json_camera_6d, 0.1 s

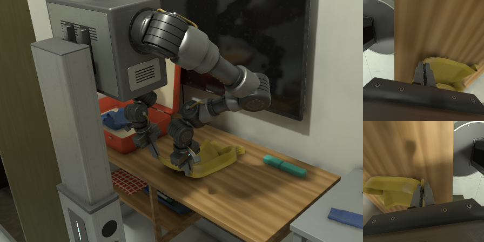R 28 189 1636, 15 74 66, -69 56 -46, 6. L -106 136 1764, 34 81 48, 66 -57 48, 4. Base. Camera 1727, -7 -89 -44
{"right": {"position": [0.028, 0.189, 1.636], "rotation": [0.709, 0.382, -0.593, -0.688, 0.559, -0.462], "gripper": 0.006}, "left": {"position": [-0.106, 0.136, 1.764], "rotation": [-0.666, -0.156, 0.730, 0.664, -0.569, 0.484], "gripper": 0.004}, "base": [0.000, 0.000, 0.000]}

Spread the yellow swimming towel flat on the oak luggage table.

{"right": {"position": [0.020, 0.208, 1.634], "rotation": [0.706, 0.374, -0.601, -0.694, 0.538, -0.479], "gripper": 0.007}, "left": {"position": [-0.114, 0.155, 1.762], "rotation": [-0.669, -0.175, 0.722, 0.677, -0.544, 0.495], "gripper": 0.000}, "base": [0.000, 0.000, 0.000]}
